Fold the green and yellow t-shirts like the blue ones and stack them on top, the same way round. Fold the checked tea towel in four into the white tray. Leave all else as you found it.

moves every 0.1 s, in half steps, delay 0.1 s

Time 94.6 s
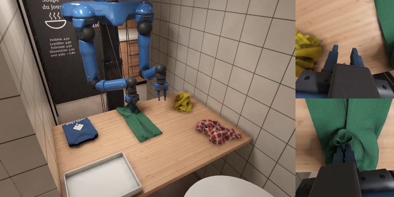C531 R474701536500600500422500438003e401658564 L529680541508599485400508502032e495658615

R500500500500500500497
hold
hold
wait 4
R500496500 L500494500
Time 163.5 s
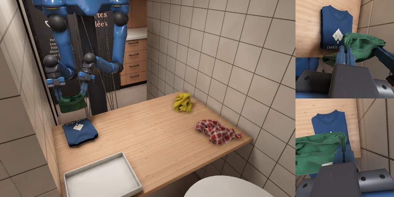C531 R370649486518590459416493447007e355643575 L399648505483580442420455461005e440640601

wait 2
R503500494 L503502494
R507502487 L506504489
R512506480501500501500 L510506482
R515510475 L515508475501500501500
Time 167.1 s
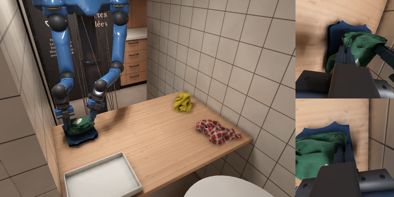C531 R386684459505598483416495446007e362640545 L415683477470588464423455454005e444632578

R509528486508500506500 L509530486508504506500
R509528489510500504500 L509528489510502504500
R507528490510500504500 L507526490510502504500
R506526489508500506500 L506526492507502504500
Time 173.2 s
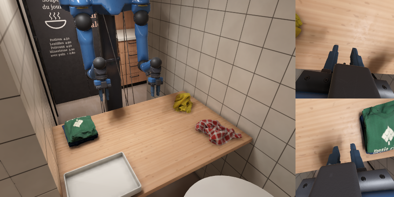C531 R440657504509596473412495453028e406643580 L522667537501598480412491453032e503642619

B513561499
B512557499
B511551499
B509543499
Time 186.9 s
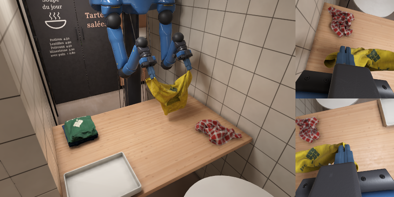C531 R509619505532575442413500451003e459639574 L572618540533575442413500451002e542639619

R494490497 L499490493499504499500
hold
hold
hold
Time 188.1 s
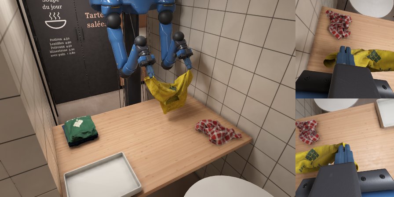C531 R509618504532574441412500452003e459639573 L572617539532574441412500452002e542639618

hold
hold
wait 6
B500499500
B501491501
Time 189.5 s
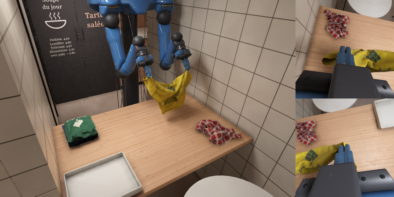C531 R502617499532574441413499451003e447639565 L564617534532574441412499452002e530639610

B505453502
B504462502
B503475502
B501490501
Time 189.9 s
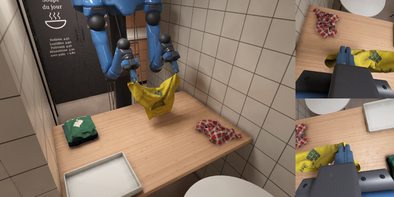C531 R483618486533574442413501451003e433639555 L546617521533574442413501451002e516639600

hold
L510500507
hold
hold
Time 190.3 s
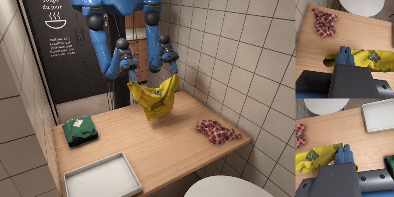C531 R485617487533574442413499451003e433639555 L548617523533574442413500451002e516639601

hold
hold
hold
hold
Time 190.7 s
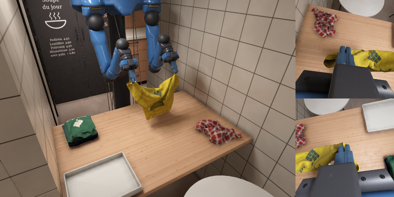C531 R483618486533574442413500451003e433639555 L546617522533574442413500451002e516639600

hold
hold
hold
hold
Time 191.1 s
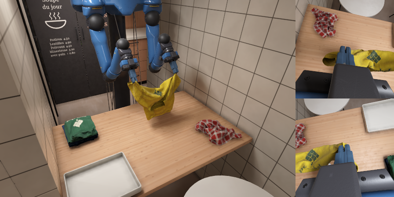C531 R484617487533574442413500451003e433639555 L547617522533574442413500451002e516639601

hold
hold
hold
hold
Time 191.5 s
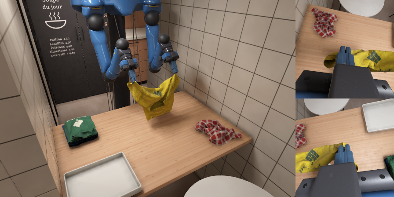C531 R484618486533574442413500451003e433639555 L547617522533574442413500451002e516639601

hold
R500496494 L503496497
R499494487500500497500 L510494493499500501500
R498490477501498496500 L520490489497502503500
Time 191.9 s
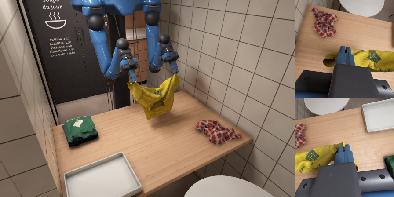C531 R484617486533574442413500451003e433639554 L547617522533574442413500451002e516639600

R498488469501498496500 L529488484496502504500
R501484460502498493500 L536484479494502506500
R500480453500498492500 L540480475494504506500
R498476449500498492500 L544478474494504506500
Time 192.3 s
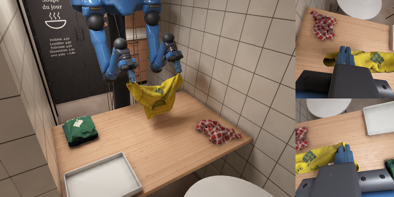C531 R484614478537573443414505449003e435636547 L554614518529573439412495453002e522636595

R497476448502498490500 L547478471494504506500
R498476446502498490500 L547476471491504505500
R498476446502498490500 L547476471491504505500
R498478449503498492500 L546478475493504507500
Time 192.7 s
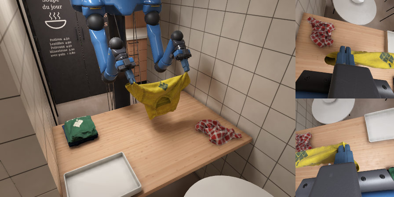C531 R483609466543571445415511448003e435632537 L564609511523571434411489456002e530632589

R498478452502498493500 L541480477494502506500
R499480459502498493500 L537482478496502504500
R498484466502498493500 L530484482496502504500
R496488476 L520488489494502503500
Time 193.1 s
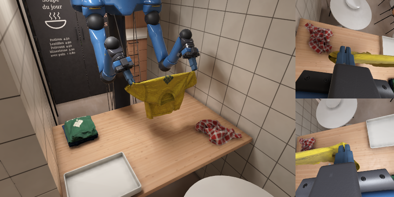C531 R483605456549570447417517446003e435628529 L573605506519570431411483459002e537628585

R497492486500500497500 L514492495
hold
hold
R497500500
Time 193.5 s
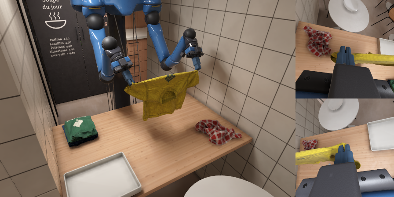C531 R483603453550569448418519446003e435627528 L576604504517568429410481460002e538627585

hold
hold
hold
hold
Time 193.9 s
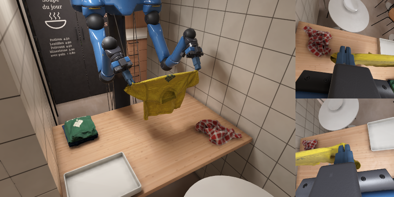C531 R483604453550569448418519446003e434627528 L576604504517568429410481460002e538627585

hold
hold
hold
hold
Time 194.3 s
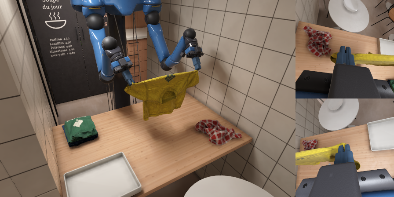C531 R483604453550569448418519446003e434627528 L576604504517568429410481460002e538627585

L501498501
hold
hold
L500500503
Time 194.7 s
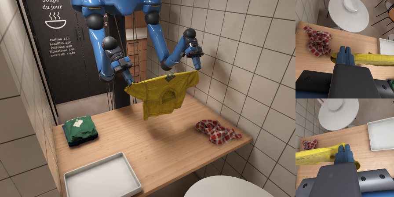C531 R483604453550569448418519446003e434627528 L576603504517568429410481460002e538627585

hold
hold
hold
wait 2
R500500494 L501506496
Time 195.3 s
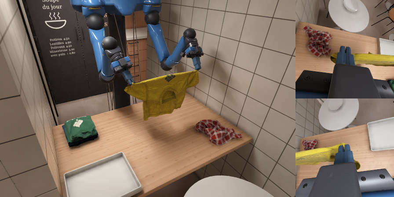C531 R483604453550569448418519446003e434627528 L576604504517568429410481460002e538627585

R502502484497500500500 L500512486
R505506473 L502520473
R508510465497502500500 L505528462
R509512455 L505536453
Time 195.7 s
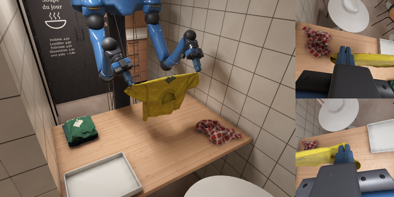C531 R484604449551568447418519445003e435626526 L576607499517568429410481460002e537627584

R509512449497502497500 L504542446
R511514448 L505546445
R511518448496502499500 L504550446
R511518454 L502552451
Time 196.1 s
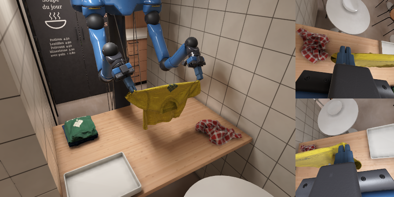C531 R487608438551567446418519446003e435624523 L577616487517569429410481460002e535626582

R508520462496500499500 L504552458
R505520470 L503550472
R502524482 L500550483
R497528494 L497548494
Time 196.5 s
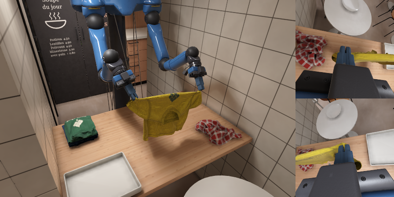C531 R489613430552565445418519445003e435623522 L578628479517568429411481460002e534627582

R493536507501502501500 L496548507503500500500
R488544517503502503500 L493550515504500501500
R487550521506500503500 L491550520504500501500
R484554524507500504500 L488550522506502503500
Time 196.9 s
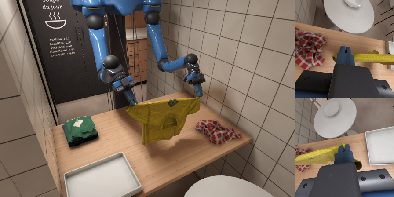C531 R487621432551567446418518446003e433627527 L577638480517570430411481459002e531630586

R481556527507500504500 L487548524506502503500
R480556531507498504500 L485548528507500502500
R478554535507498504500 L484548532507500502500
R472554543508500503500 L479546536507500504500
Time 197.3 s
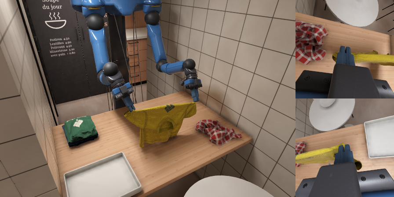C531 R483634438549571450418519446003e429632534 L574649486515573433411481459002e528634592

R471556550510500504500 L477546542508502506500
R468556556511498506500 L476546548508502506500
R465558559513498504500 L474544550508502506500
R463560563513498504500 L472544552508502506500
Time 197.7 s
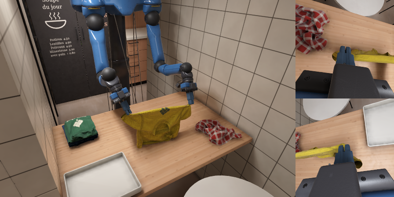C531 R477647449547576456418520447003e425637544 L569660495511577438411479459002e524638600

R462558564513498504500 L472544552511502506500
R462558564513498504500 L471544553511502506500
R463558563513498507500 L471542553510502507500
R465556562513498507500 L472542552510502507500
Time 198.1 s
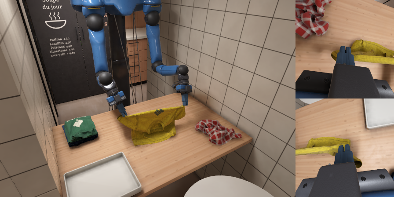C531 R469660463545582465418523447003e420641557 L562670507506582443412478459002e520641608

R466554560511500506500 L475542549510502507500
R468554559511500506500 L476542548510502507500
R468552556511498506500 L475542546510502507500
R468554556511498506500 L474542548510502507500
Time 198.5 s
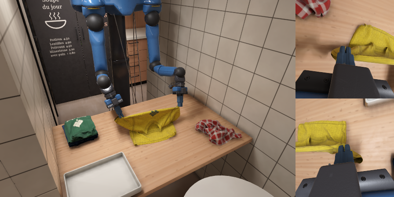C531 R462672476542586472418523449003e416643568 L556679517500586449412476458002e516642616

R468556556511498506500 L474544548511502506500
R468554556511498509500 L475542546511502506500
R468552556511498509500 L475542546511502509500
R469548555511500506500 L475540543511502509500
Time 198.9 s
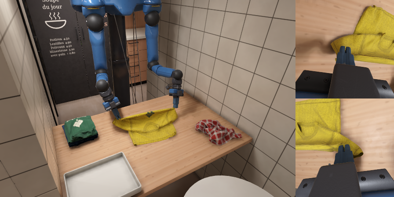C531 R455684489538591480417523449003e413643578 L551688528495590456413474458002e512643622

R472546552511500506500 L477536542510502507500
R474542548511498506500 L479532539510502507500
R475538543513498507500 L479532539511502506500
R477536542513498507500 L481528535513502504500
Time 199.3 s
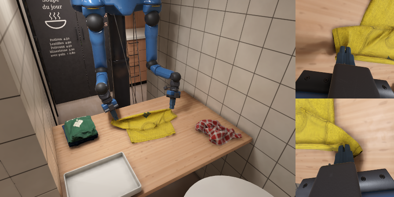C531 R449694500534593489417524450003e412643585 L545696537488592464414472457002e509643626

R477534539511498509500 L481526532514502506500
R478532538513498507500 L481526532513504507500
R480528534513498507500 L482522531513504507500
R484522527510500507500 L487516524511502506500
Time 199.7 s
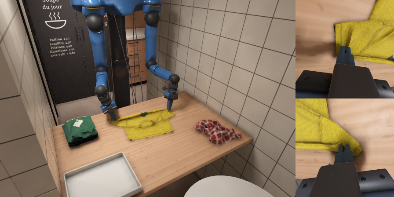C531 R444702509529596498416525451003e412642588 L541703544483595473415472456002e508643628

R490514518507500504500 L493510515507500504500
L497506508
R497502503
hold
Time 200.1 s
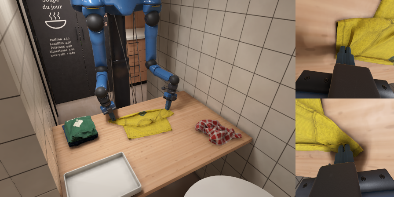C531 R442704512527596502416525452003e412642589 L539705547480595477415472455002e508643628

hold
hold
R499498499501500501529 L503498500501500499530
R497498497 L504498501
R493498496 L506496503
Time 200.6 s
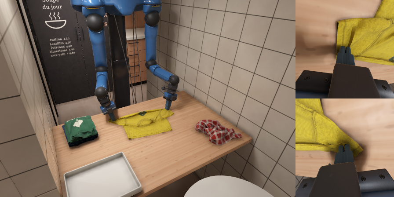C531 R442704512526596503416524452003e412642588 L540705547481596478415472455003e508643628

R490496496 L507496504
R494494497 L506494503
R497492497 L504492501
R499484499499498501500 L503484500499504499500
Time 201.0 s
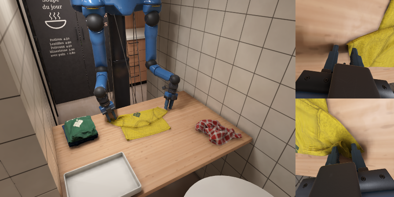C531 R440703511526596503415524452032e412642588 L541703548481596478415473455032e508643628

R501474499497494503500 L501476499500508497500
R503464497496492504500 L500464497500512494500
R504456496496488504500 L499456493500518492500
R507456496494484506500 L499456490502522490500
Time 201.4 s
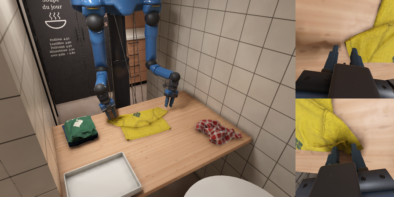C531 R441696510523597502418521446032e412642588 L541696547483596479410476463032e509643627

R507462496494484506500 L499460490502524490500
R510476496497484506500 L497474489500526492500
R513488493497482506500 L496488484500528492500
R517496492496480504500 L493498481502530493500
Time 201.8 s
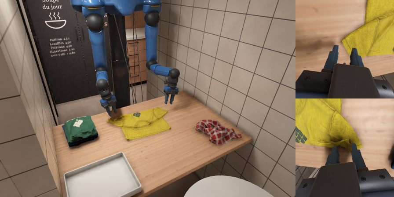C531 R443690509519598501425515435032e411643585 L541690544486598483403483482032e510643624

R521502493496478504500 L488502479502532493500
R524504493497478503500 L484504474500532494500
R526502492497478503500 L481504474500532494500
R526502492497478503500 L481502474500532494500
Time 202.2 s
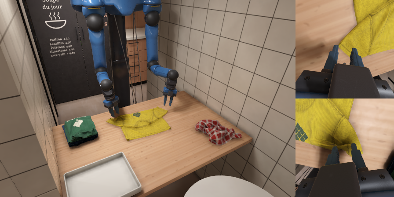C531 R448690508516599501437511423032e412643581 L537691539487598487401488506032e512643619

R527504491497478503500 L479502473500534494500
R527504491497478503500 L479504473500534494500
R527504493499478504500 L479504473499532496500
R528502492500480503500 L479504473499532496500
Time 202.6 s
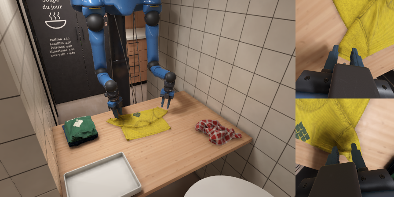C531 R454691506513599502450508414032e414643577 L533692533488599490405492531032e513642614

R528504492499480501500 L479504473500534494500
R527504491497478503500 L478504471500534494500
R527504493497478503500 L478502471500532494500
R528502492499480501500 L478502471500532494500
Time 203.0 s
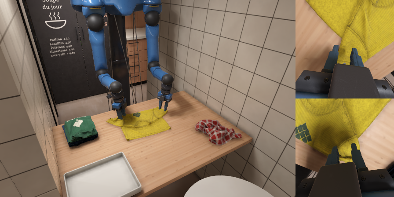C531 R461692504510599502465506407032e416643572 L528693527490599493416496554032e514641608

R528504492499480501500 L478504471500532497500
R528504492499478501500 L476504473500532497500
R528504492499478504500 L478504471499534496500
R528504492499480504500 L478504471500534494500
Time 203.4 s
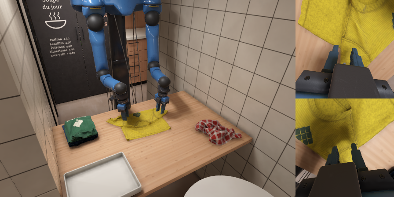C531 R467693502508600503481504402032e419643567 L523694520492600495432498574032e513639602

R530504494499480501500 L477504470501532496500
R530504491499478501500 L475504471501532496500
R528504492499480501500 L476504473499530496500
R524502493499484501500 L481502477500524497500
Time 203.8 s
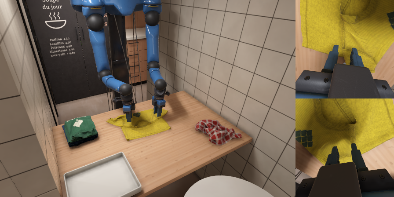C531 R474695500505600503496503400032e423642563 L518695514495600497452500588032e512637595

R516502496499488501500 L489500486500516497500
R507500499 L495498491499508499500
L497500500
hold
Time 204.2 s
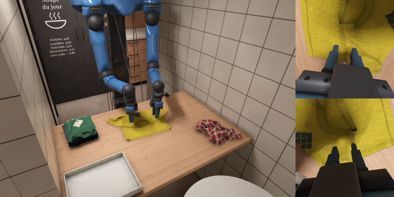C531 R476695499505600502502502400032e425642562 L516695512496600498460500591032e512636593

hold
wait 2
R499500499
R497498500
hold
